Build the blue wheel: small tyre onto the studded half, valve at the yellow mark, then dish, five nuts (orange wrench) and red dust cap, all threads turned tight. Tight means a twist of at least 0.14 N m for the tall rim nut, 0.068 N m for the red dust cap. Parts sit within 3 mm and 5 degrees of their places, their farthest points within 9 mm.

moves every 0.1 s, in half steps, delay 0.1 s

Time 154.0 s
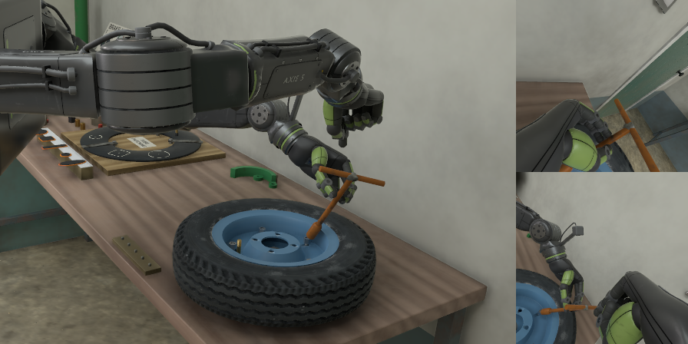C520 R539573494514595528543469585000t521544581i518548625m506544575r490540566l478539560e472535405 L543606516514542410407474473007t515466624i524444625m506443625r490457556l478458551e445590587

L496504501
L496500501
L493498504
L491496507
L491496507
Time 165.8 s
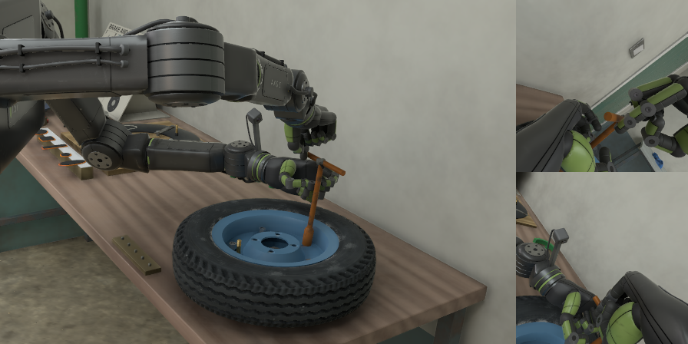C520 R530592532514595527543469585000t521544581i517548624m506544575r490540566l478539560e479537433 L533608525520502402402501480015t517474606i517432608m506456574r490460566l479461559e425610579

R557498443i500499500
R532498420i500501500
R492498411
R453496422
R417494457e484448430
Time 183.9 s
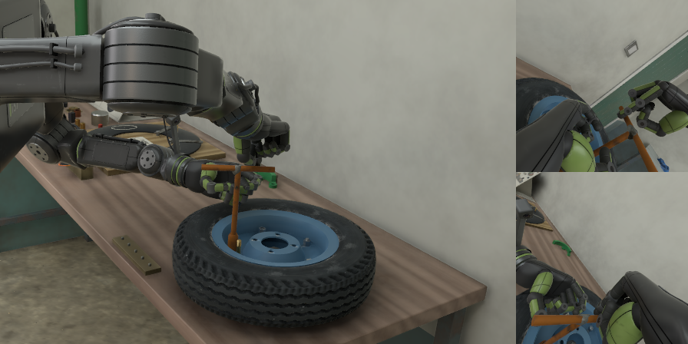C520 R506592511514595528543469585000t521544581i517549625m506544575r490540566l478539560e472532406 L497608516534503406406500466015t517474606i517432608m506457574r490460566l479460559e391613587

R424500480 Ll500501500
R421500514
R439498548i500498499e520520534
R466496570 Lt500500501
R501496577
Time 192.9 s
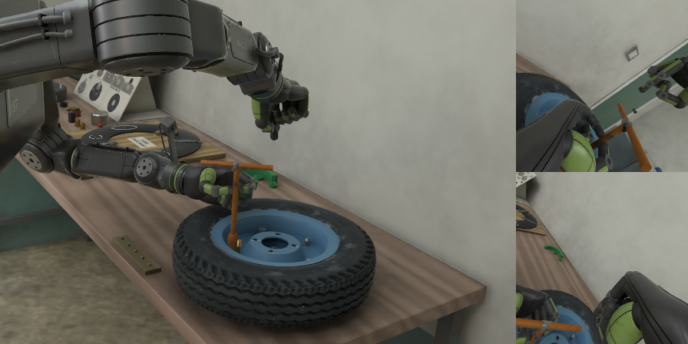C520 R514577510514595528543469585000t521544581i517548624m506544575r490540566l478539560e470523408 L497608513536498407407500464001t518466606i519444608m506456571r490460563l479461557e391615583

R554494412 Lm500500497l500500498
R539494433 Lt501494497m500500497r500500497l500500498
R518496468
Lm500500497r500499497l500499498
hold
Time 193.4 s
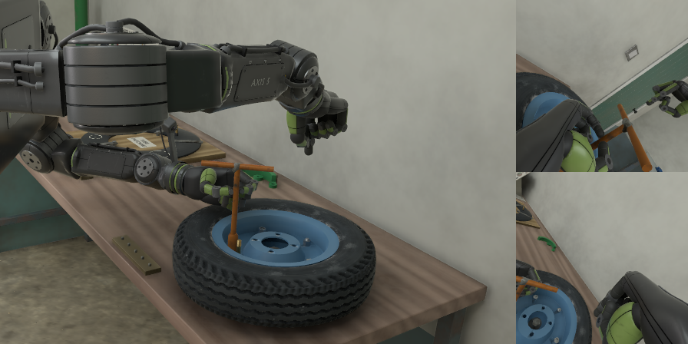C520 R526576492514595528542469585000t521544581i517548624m506544575r490540566l478539560e467533396 L498608513536498407407500464001t517466606i518444608m507456567r490460559l479460553e391615583

Lm500500497l500499498
Lm500499498r499499499
hold
L498496501
Lm500499499r500499499
hold
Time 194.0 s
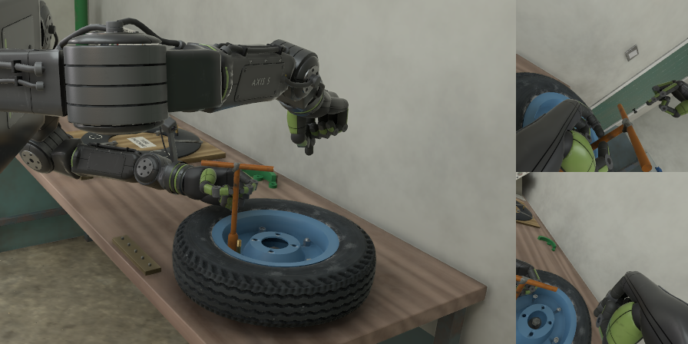C520 R526576492514595528542469585000t521544581i517548624m506544575r490540566l478539560e467533396 L498608513536498407407500464001t517466606i518444608m507455563r490458557l478459551e391615583

hold
R519496464 L498494501498500501500
R543494430e490522478 L501488502
R553496414500502500500 L500480500
R545498425 L499474498
R534506443 L498466499501500502500
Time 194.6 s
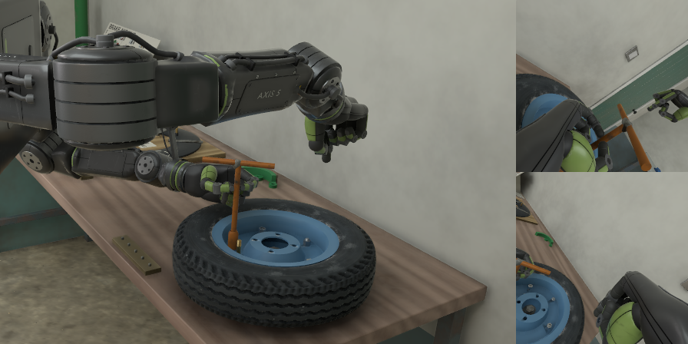C520 R533576481514595528543469585000t521544581i517548624m506544575r490540566l478539560e465536392 L498606513536497407407499464002t517466606i518444608m507455562r490458556l478459551e391615583

R521512465 L499460498
R508518485 L509464489505502496500
R499518496 L525474476510502491500
R498512501 L540486466515502487500
L549496459517502487500
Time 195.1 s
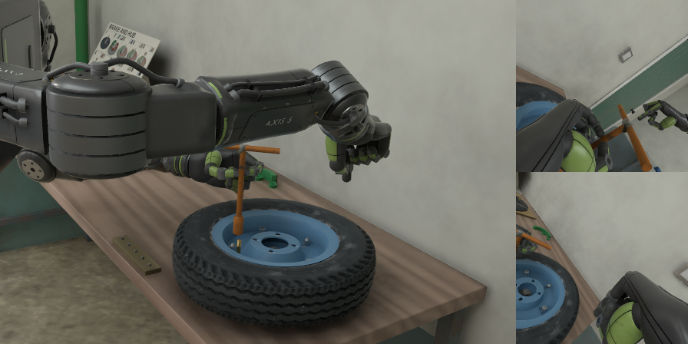C520 R538580472514595528543469585000t521544581i517548624m506544575r490540566l478539560e464542391 L501598511535500407407503465002t517466606i518444608m507455562r490458556l478459551e394618576

R498498501 L552498456519504486500
L550498457521504486500
L550500457521502486500
L551502459519502486500
L547504460520502488500
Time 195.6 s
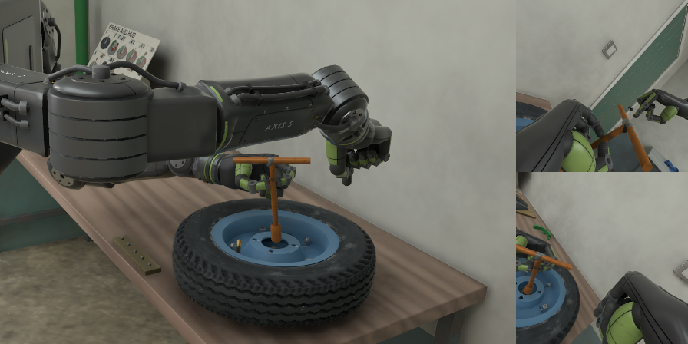C520 R538580472514595528543469585000t521544581i517548624m506544575r490540566l478539560e464542391 L515599499533512406407520470002t517466606i518444608m507455562r490458556l478459551e411618570

L542506463520502488500
L523518471517502487500
L505524482516502489500t501495498i502507495r500499500
L496518493510502493500
hold
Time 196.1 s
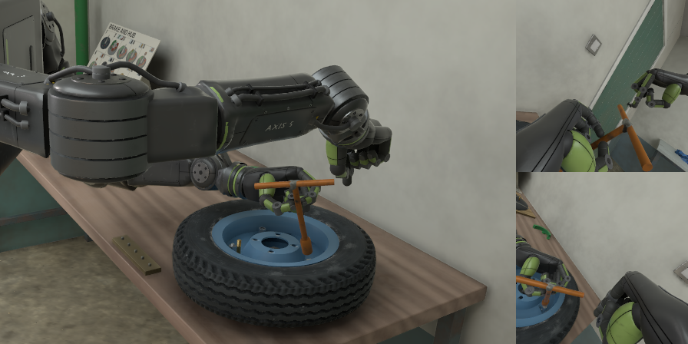C520 R538580471514595528543469585000t521544581i517548624m506544575r490540566l478539560e464542391 L524604489533524408409535477002t517466606i519444608m507455562r490458556l478459551e423615568

L499498502
hold
L498498501
L498504499497500505500
L499510498493502506500
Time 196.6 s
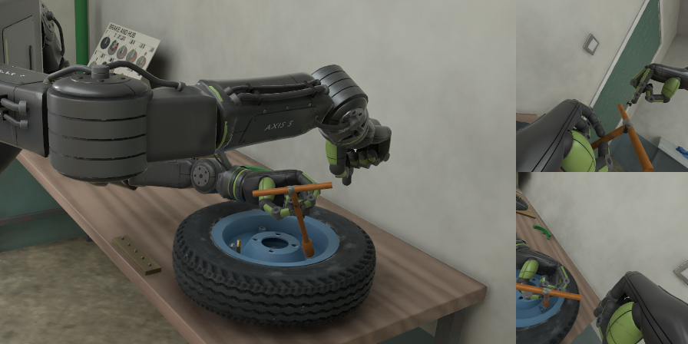C520 R538580471514595528543469585000t521544581i517548624m506544575r490540566l478539560e464542391 L523605489532525409410537478002t518466607i520444608m507455562r490457556l478459551e424615569

L500510500
L499506502
L499504504501500502500
L500500506
L502496508
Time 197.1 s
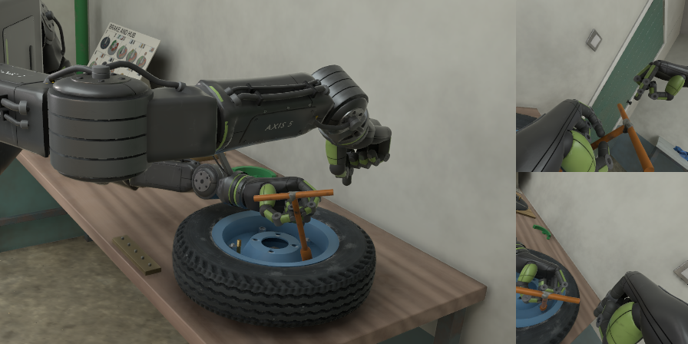C520 R538580471514595528543469585000t521544581i517548624m506544575r490540566l478539560e464542391 L524608489531523408408533478002t518466607i520444608m507455562r490457556l478459551e425614570

L503496510
L505496509496500501500
L505496511493500504500
L509494516486500510500
L512492521482500516500
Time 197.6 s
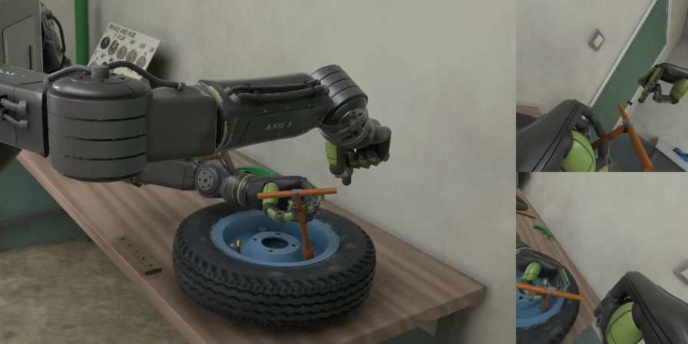C520 R538580471514595528543469585000t521544581i517548624m506544575r490540566l478539560e464542391 L525608491530521407408531477002t518466607i520444608m507455562r490457556l478459551e426612572

L515494525478500519500
L515494525474500520500
L516498527474500520500
L515500525474500520500
L512500521480500516500
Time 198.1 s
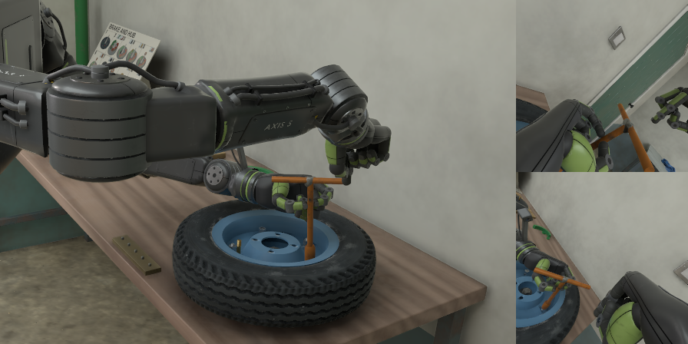C520 R538580471514595528543469585000t521544581i517548624m506544575r490540566l478539560e464542391 L530606496528506404404511473002t518466607i520444608m507455562r490457556l478459551e430608577

L506496513486500510500
L502494506
hold
L496494501500500500500
hold
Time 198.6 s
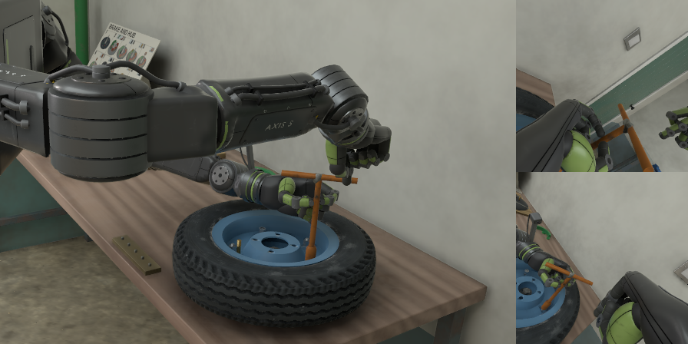C520 R538580472514595528543469585000t521544581i517548624m506544575r490540566l478539560e464542391 L532606499528498404404499472002t518466607i520444608m507455562r490457556l478459551e433605581

hold
L499496504494500502500
L500500508490500503500t502494497
L500502508
L497504505
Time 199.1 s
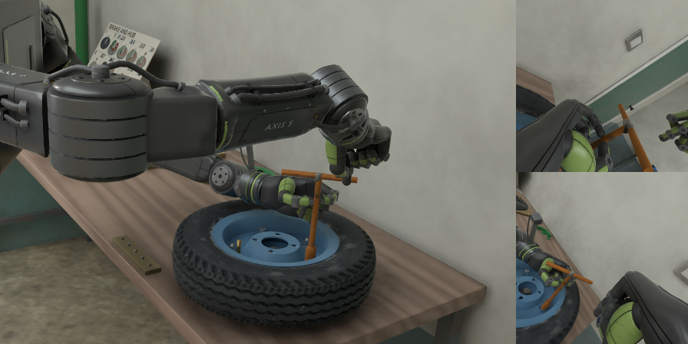C520 R538580471514595528543469585000t521544581i517548624m506544575r490540566l478539560e464542391 L532606500528495404404497472002t518466607i520444608m507455562r490457556l478459551e434603583

hold
hold
L498496499
hold
R495498505
R490502530 L498500501
